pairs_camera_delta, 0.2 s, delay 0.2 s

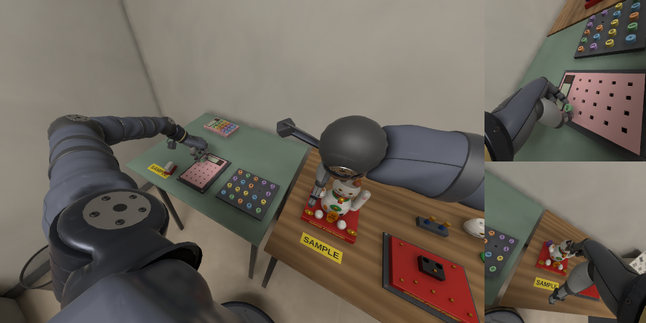R 195 60 415, 0 72 69, 67 -51 53, 96, tips 15 -12 123, 21 106 124, 4 106 125, -13 107 122, -28 104 102. L -193 -11 828, 3 72 70, -97 19 -16, 7, tips 15 -31 124, 15 -62 126, 7 -45 63, -10 -43 56, -22 -42 51. Base. Camera 601, 0 -72 -69

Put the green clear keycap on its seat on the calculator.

R: position x=+0 y=+0 z=+0 | L: position x=+8 y=-3 z=-18 rotation rx=+0.0 ry=-6.4 rz=-6.1 grip=+6 thumb thumb_x=+0 thumb_y=+3 thumb_z=+0 index index_x=+0 index_y=-3 index_z=+0 middle middle_x=+0 middle_y=+1 middle_z=+1 ring ring_x=+0 ring_y=+0 ring_z=+1 little little_x=+0 little_y=+1 little_z=+2 | base forward=+0 left=+0 turn_left=+0.0
